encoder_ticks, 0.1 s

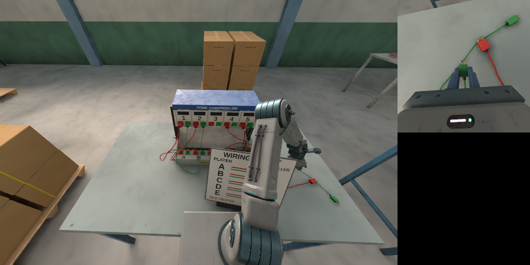R joints 13 57 -39 101 24 16 41, 443 -452 51, -5 -48 -88, -99 11 -1, 19. Torso joints 603. Base. Camera 5 151 767, 71 1 -70, 1 -100 0
2197,2691,1600,3191,2320,2235,2517,19,603,0,0,2048

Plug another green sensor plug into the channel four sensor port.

2192,2684,1593,3191,2316,2245,2518,0,603,0,0,2048
